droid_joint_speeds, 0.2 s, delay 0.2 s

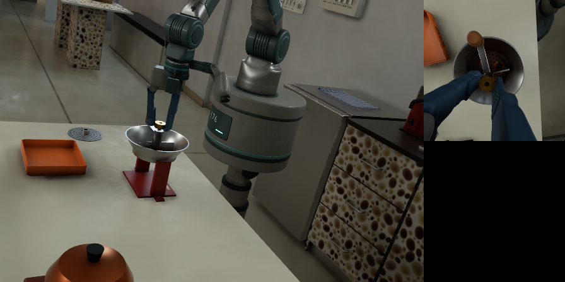R joints -29 37 102 1 40 -29, 517 273 183, 1 1 -100, -84 54 0, 28. Torso joints 266. Camera 1035 1236 580, -54 -77 -35, -84 49 22

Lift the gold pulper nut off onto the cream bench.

[0.05, -0.02, 0.05, 0.00, -0.03, -2.18, 1.00, 0.000]
